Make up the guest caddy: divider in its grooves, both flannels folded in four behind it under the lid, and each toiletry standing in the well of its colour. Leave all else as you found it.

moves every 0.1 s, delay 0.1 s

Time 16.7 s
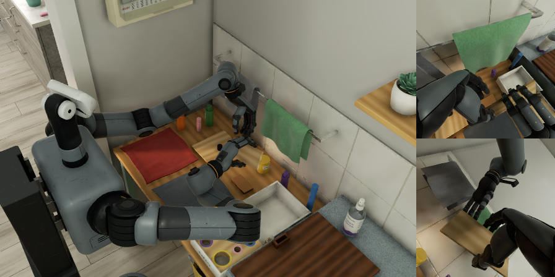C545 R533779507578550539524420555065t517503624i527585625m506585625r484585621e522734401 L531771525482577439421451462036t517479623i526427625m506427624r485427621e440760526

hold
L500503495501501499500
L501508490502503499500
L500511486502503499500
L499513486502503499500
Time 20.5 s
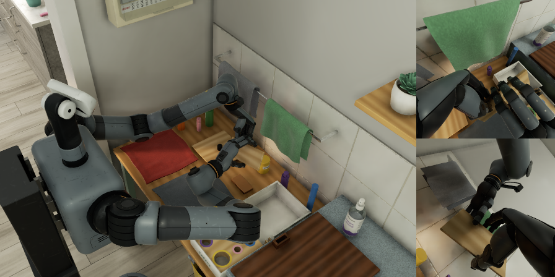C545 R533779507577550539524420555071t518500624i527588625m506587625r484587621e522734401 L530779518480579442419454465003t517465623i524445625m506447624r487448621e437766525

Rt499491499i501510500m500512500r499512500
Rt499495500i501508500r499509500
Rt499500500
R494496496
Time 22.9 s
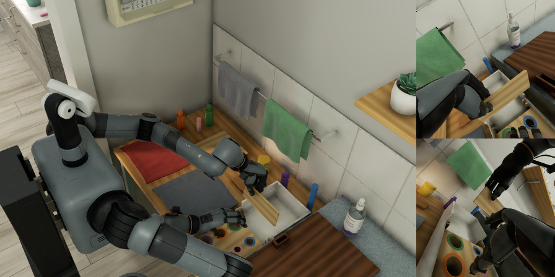C545 R518815453561579509576439524090t517493623i528599625m506599625r483600621e515753376 L538789469502599485413494452003t517465623i524445625m506447624r487448621e446760519

L488526498506500498500
L500533503503500500500
L505535504t502482494r500501500
L505532504
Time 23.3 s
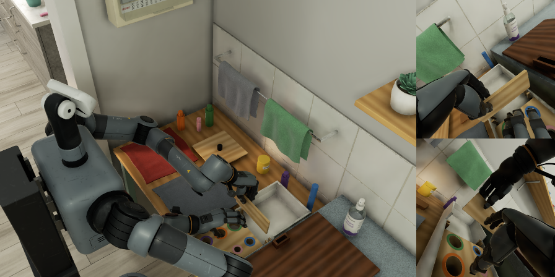C545 R518815453561579509576439524090t517493623i528599625m506599625r483600621e515753376 L534800469505600494413501451003t517465623i524445625m506447624r487448621e442764521

L504526503
L503517503e498502500
R499500500 L501509502
hold
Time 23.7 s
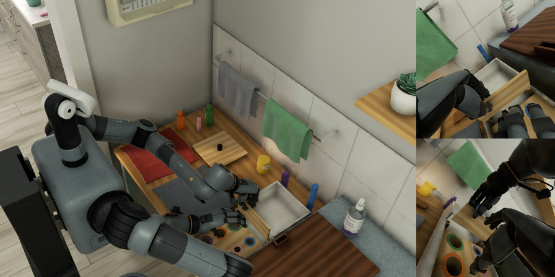C545 R518815453561579509576439524090t517493623i528599625m506599625r483600621e515753376 L535810470505600494413501451003t517465623i524445625m506446624r487448621e440767519

hold
hold
hold
R502501492503500502500t500503500i500499500m500498500r500498500 L500500500
R503502484505500503500t500509500i499493500m500492500r501493500 L501500500
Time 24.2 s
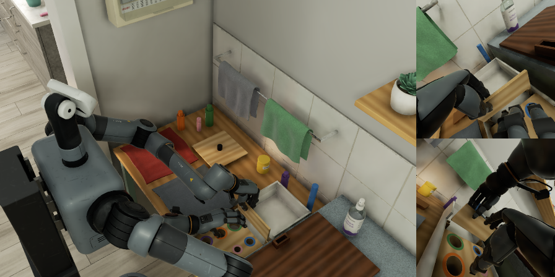C545 R518815453560579509576439524089t517494623i528599625m506599625r483600621e515753376 L535811470505600493413501451003t517465623i524445625m506446624r487448621e440767519

R501503476507500504500t500512500i499490500m500489500r501489500e496485476 L503502502499500499500
R499504471508500504500t500511500i499490500m500488500r501489500 L505503504498500498500
R497503475506500503500t500505500i499492500m500495500r500496500 L503503504
R496502483504500502500t500504500i500498500m500496500r500496500
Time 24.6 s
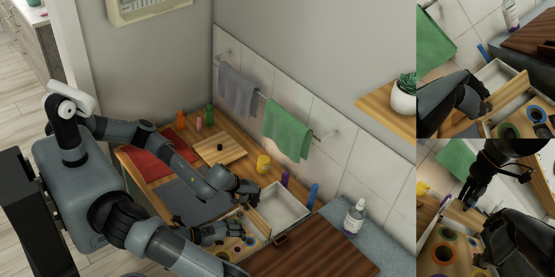C545 R518816442556581517579442518065t517506624i527588625m506587625r484588621e513748366 L537812471506599492413502451003t517465623i524445625m506446624r487448621e440768520

R498501491i500498500r500496500 L500500501500501499500
Ri500501500m500499500
R499500500500500501500t500507500i500497500m500498500
Rt500501500i500498500m500499500
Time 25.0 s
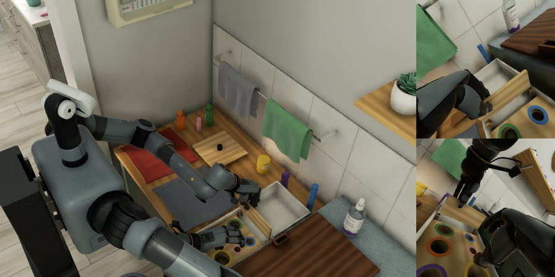C545 R518817439555582519580443517060t517509624i527586625m506585625r484584621e511745361 L537812472507599492412502452003t517465623i524445625m506446624r487448621e439768520

R500500500t500505500m500498500
Rt500497500m500500499
hold
Rm500501500 L500500500499499500500
L500502500
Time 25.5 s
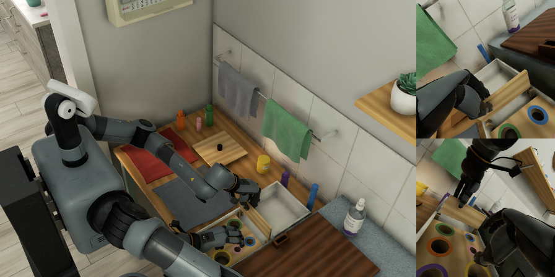C545 R518817439554582519581443517057t517510624i527584625m506584624r484584621e511745361 L537812472507599492412502452003t517465623i524445625m506446624r487448621e439768520

L500507500499500501500
L500512500
L500517501500500500500
L500520501
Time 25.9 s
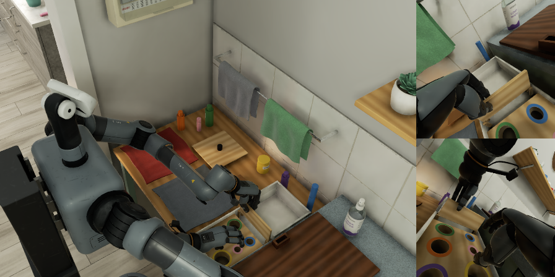C545 R518817439554582519581443517058t517510624i527584625m506584625r484584621e511745361 L537816471506599491413501452003t517465623i524445625m506446624r487448621e439769519

L499520500
L499518500
L500512500
hold
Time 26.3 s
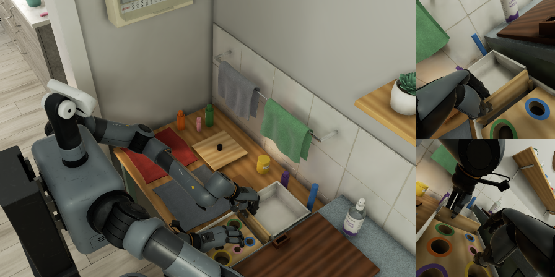C545 R518817439554582519581443517058t517510624i527584625m506584625r484584621e511745361 L537824472506599491413501451003t517465623i524445625m506446624r487448621e438772518

L500502500
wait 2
Lt502487496i499509497m500503499
Lt501495499i500503499m500501500r500501500
Lt500501500i500499500m500499500r500499500
Lt500501500i500499500m500499500r500498500
Lt500501500i500498500m500498500r500497500
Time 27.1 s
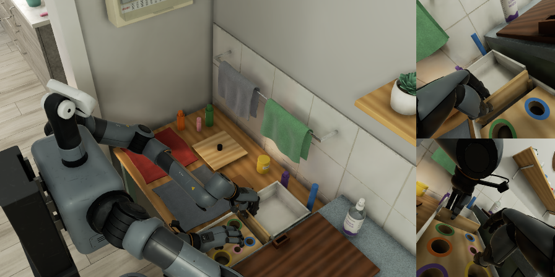C545 R517817439554582519580443517058t517510624i527584625m506584625r484584621e511745361 L537825472507599491413501452006t517467624i524444625m506446625r487447621e438772517

Lt500502500i500498500m500497500r500497500
Lt500505500i501493500m500493500r499493500
Lt500510500i501488500m500488500r499490499
Lt500512500i501486500m500485500r499487500
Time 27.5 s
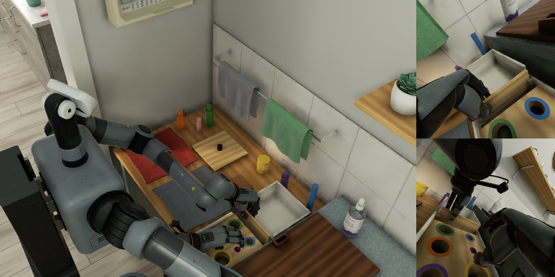C545 R518817439554582519581443517058t517510624i527584625m506584625r484584621e511745361 L537825472507599491413501451014t517471624i525439625m506440625r486441621e437772517

Lt500508500r499491500
Lt500503500r499491500
hold
Lr500497500
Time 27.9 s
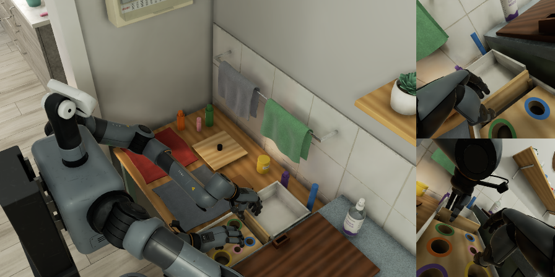C545 R518817439554582519581443517058t517510624i527584625m506584625r484584621e511745361 L537825472507599491413501451036t517480624i526427625m506427625r485428621e437772517

hold
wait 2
L499498500
L499490500e502495505
L499482501e503492507
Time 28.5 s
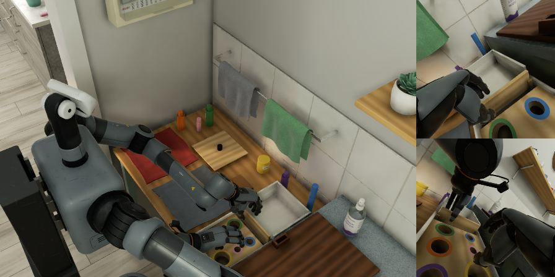C545 R518817439554582519581443517058t517510624i527584625m506584625r484584621e511745361 L537824472507599491413501451036t517480624i526427625m506427625r485427621e437772517

L499480501
L499484501
L500490500
L500495500
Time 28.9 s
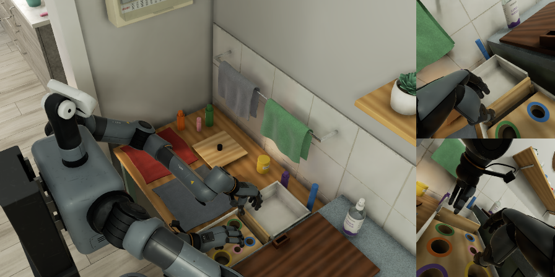C545 R518817439554582519580443517058t517510624i527584625m506584625r484584621e511745361 L536817472507599491413501451036t517480624i526427625m506427625r485427621e438770520

hold
L500500500
hold
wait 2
Le495512492
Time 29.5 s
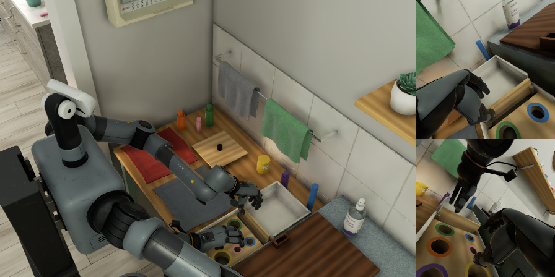C545 R518817439554582519581443517058t517510624i527584625m506584625r484584621e511745361 L536816472507599491413501451036t517480624i526427625m506427625r485427621e438769520

Le490523483
Le488526478
Le488525475
L500501501e488522474
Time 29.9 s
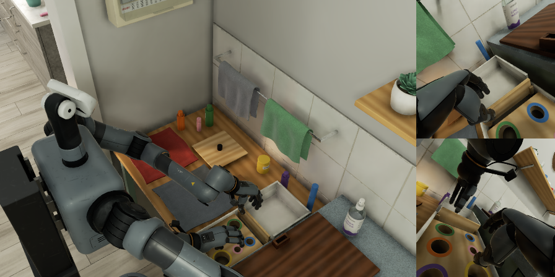C545 R518817439554582519581443517058t517510624i527584625m506584625r484584621e511745361 L537816472507599490412501452036t517480624i526427625m506427625r485427621e435777514

Le492514482
hold
hold
hold
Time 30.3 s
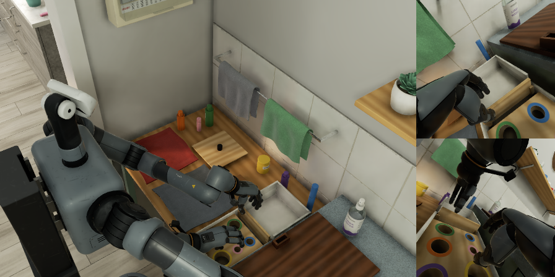C545 R518817439554582519581443517058t517510624i527584625m506584625r484584621e511745361 L537816472507599490412501452036t517480624i526427625m506427625r485427621e432783506

Re497503497 L499500500
Re491508489
Re486512483
Re484513482
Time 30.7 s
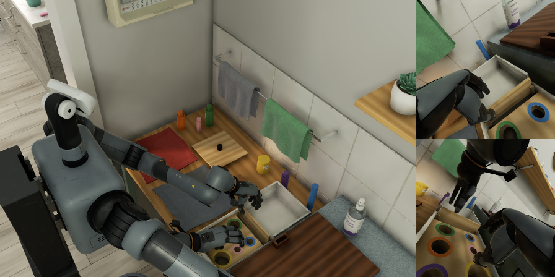C545 R518817439554582519581443517058t517510624i527584625m506584625r484584621e510747359 L536816472507599490412501452036t517480624i526427625m506427625r485427621e432783507

Re483514483
Re482514484
Re482513485
Re481514486
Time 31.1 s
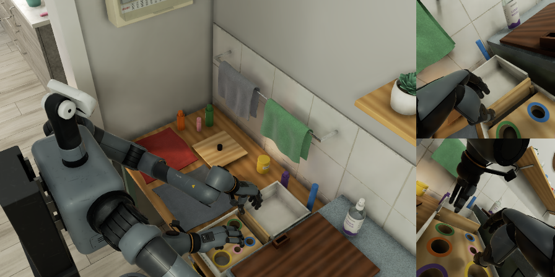C545 R518817439554582519581443517058t517510624i527584625m506584625r484584621e502753351 L537816472507599490412501452036t517480624i526427625m506427625r485427621e432783507

Re480514487
Re479514487
Re478514488
Re482512491
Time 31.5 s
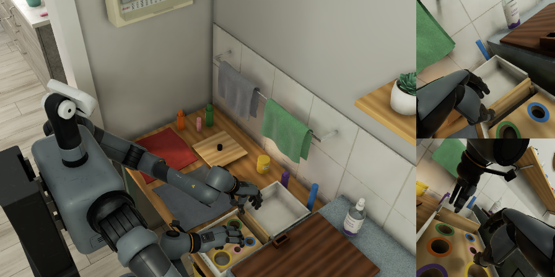C545 R518817439554582519581443517058t517510624i527584625m506584625r484584621e494759345 L536816472507599490412501452036t517480624i526427625m506427625r485427621e432783507

hold
R499500500
hold
hold
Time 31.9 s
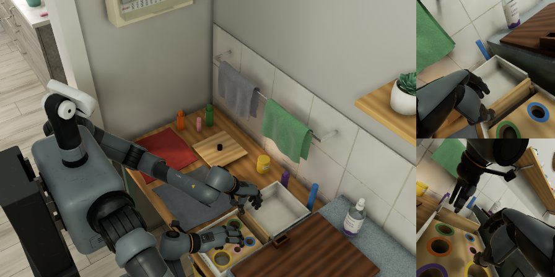C545 R517817439554582519580443517058t517510624i527584625m506584625r484584621e489762343 L536816472507599490412501452036t517480624i526427625m506427625r485427621e432783507

R497499504498497502500 L491497512501499500500e494499514
R494498509496494505500 L481495524t500505500i501495500m500495500r500495500e485502524
R491498514494491508500 L472493535501498501500t500511500i501489500m500489500r499489500e475506526
R489497517493489510500 L467492541501497502500e470507526
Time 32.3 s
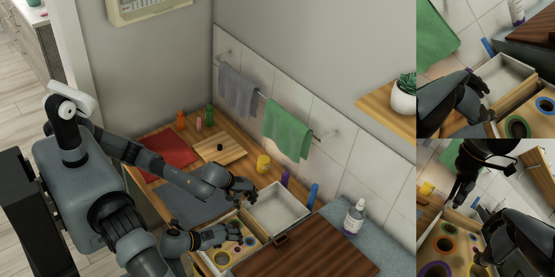C545 R516817441549585519582448524058t517510624i527584625m506584625r484584621e490761343 L531815479507599492413502451042t517482624i526424625m506424625r485424621e429784512

R488497518493488511500 L464494542502498502500e466506527
R488498519493488511500 L463497541502498502500e463505526
R489499521493488511500 L462501539502498502500e460504523
R488501525493488511500 L460504539502497502500e457503520
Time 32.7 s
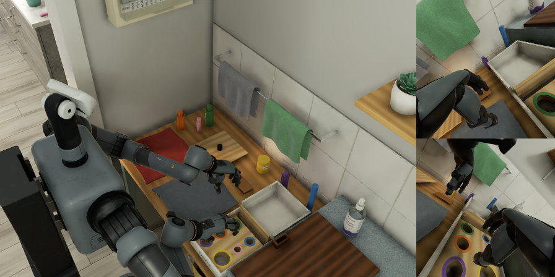C545 R510816449531594516583465543058t517510624i527584625m506584625r484584621e494758345 L515813497505600494415501447058t517490624i527416625m506416625r484416621e414786523

R488505530493488510500 L458508537502497501500e454501518
R488509535493489510500 L458512534502498501500e453499516
R489513541493489510500 L458516532502498502500e451497513
R490516545494489510500 L458519529501498502500e452494509
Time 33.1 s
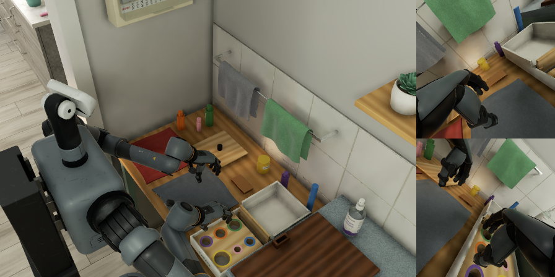C545 R504819463514599510578483560058t517510624i527584625m506584625r484584621e500762354 L497817512504600497417502445058t517490624i527416625m506416625r484416621e394787531

R491518545495491508500 L458522526501498502500e451492506
R493518542496493507500 L459524523502498501500e453490503
R495514533497495505500 L468520517
R497509521499497503500 L478514511501499501500
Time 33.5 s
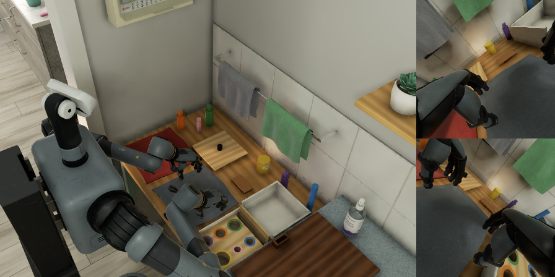C545 R500827482501600503570497571058t517510624i527584625m506584625r484584621e505771373 L479826523502600499419501442058t517491624i527416625m506416625r484416621e372783534

R499505510500498501500 L488508506
R500503503 L496503502
L499501500
R500500500
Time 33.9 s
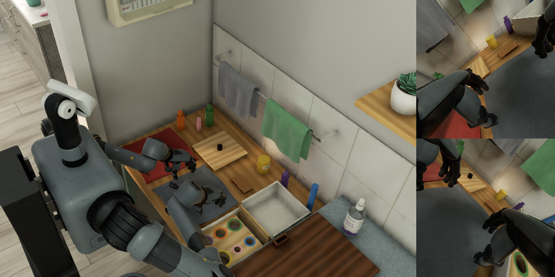C545 R499829486500600502569499573058t517510624i527584625m506584625r484584621e505773379 L475829525502600500419501442058t517491624i527416625m506416625r484416621e366782534

hold
hold
R500510500 L500512499499500500500
R500519500 L500523499
R499520500 L500524500
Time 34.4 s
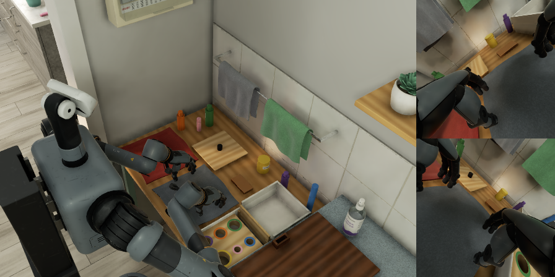C545 R499832486500600502569499573058t517510624i527584625m506584625r484584621e505773379 L474833525501600499419500441058t517491624i527416625m506416625r484416621e366782533

R499515500 L501517500500500500500
R500508500500500500500 L500509500
Ri500500499 L499505499i500500499
Li500500499
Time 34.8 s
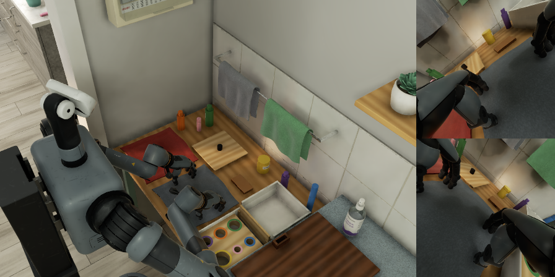C545 R499837486500600502569499573058t517509624i527584625m506584625r484584621e503776379 L475838525502600499419501442058t516491624i527416625m506416625r484416621e366784531

Rt500503500i500499500m500497500r500497500 Lt501496500i500501500m500503500r500503500
R500503499t500505500i499495500m500495500r500495500 Lt501495500i499505500m500505500r500505500
hold
Rt500505500i500495500m500495500r500495500 Li500505500m500505500r500505500
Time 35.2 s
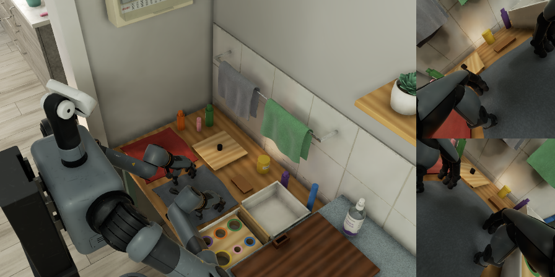C545 R499837486500600502569499573054t517510624i527581625m506581624r484580621e503776379 L475838525501600499419501442055t516490624i527419625m506419624r484420621e366784531

Rt500505500i500495500m500495500r500495500 L500505501t501495500i500505500m500505500r500505500
Ri500495500m500495500r500495500 Li500505500m500505500r500505500
Rt500505500i500495500m500495500r501494500 Lt501500500i500505500m500505500r500505500
Ri500495500m500495500r501494500 Li500505500m500505500r500505500
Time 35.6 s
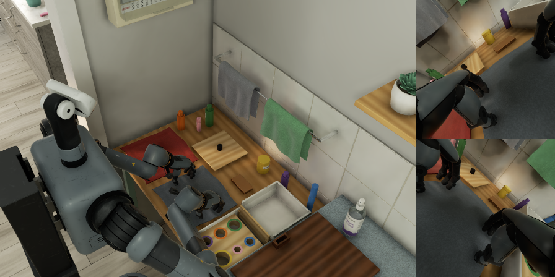C545 R499837486500600502569499573047t516513624i526576625m506576624r485574621e503776379 L475838525502600499419501442049t516489624i526424625m506424624r485425621e366784531

Rt500505500i500495500m500495500r501494500 Li500505500m500505500r500505500
Rt501505500i500495500m500495500r501494500 Li500505500m500504500r500505500
Rt501506500i500495500m500495500r501494499 Li500505500m500504500r500505500
Rt501506500i499495500m500495500r501494499 Li500505500m500504500r500505500
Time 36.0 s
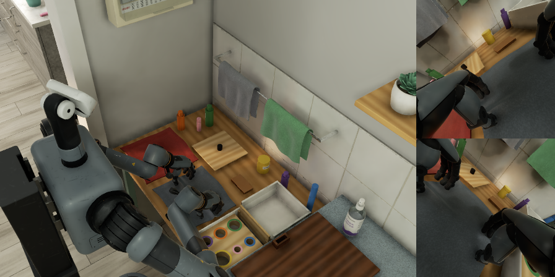C545 R499837486500600502569499573038t516516624i526571625m506570624r486567621e503776379 L475838525502600499419501442045t516490623i526429625m506429624r486432621e366784531

Rt500506500i499494500m500495500r501494500 Li499505500m500504500r500505500
Rt500506500i499494500m500495500 Li499506500m500504501r500505500
Rt500507500i499494500m500495500r500495500 Li499506500m500504501r500505500
Rt500507499i499493499m500495500r500494500 Li499506499m500504500r500505500
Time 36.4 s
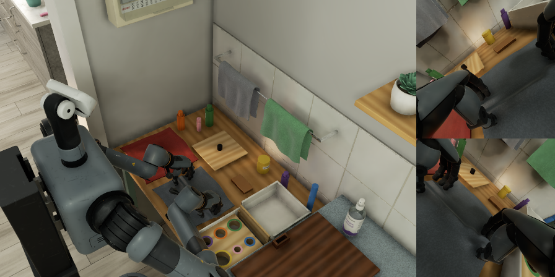C545 R499837486500600502569499573028t516520624i525566625m506564624r486560621e503776379 L475838525502600499419501442040t516490623i525435625m506434625r486438621e366784531

Rt500508499i499493499m500495500r500495500 Li499507500m500505500r500505500
Rt500507500i499494500m500495500r500495500 Lm500505500r500505500
Ri500495500m500495500r501494500 Li499506500m500505500r500505500
Rt500505500i499494500m500495500r501494500 Li499508499m500505500r500506500
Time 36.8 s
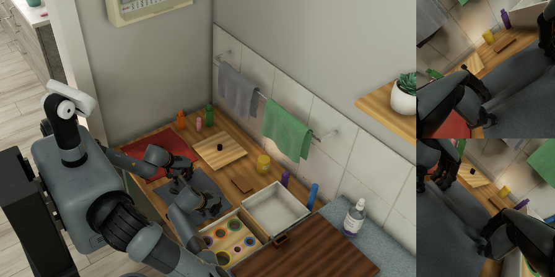C545 R499837486500600502569499573015t516527624i525559625m506558624r487553621e503776379 L475838525502600499419501442033t516490623i525441625m506439624r487444621e366784531

Rt500507499i499493499m500495500 Li499507499m500505500r501506500
Rt501508499i499492499m500495500r500497499 Li499507499m500504500r500506500
R501504499t501503500i499492499m500495500 Li499506499m500504500
Ri500497499m500494500 Lm500504500
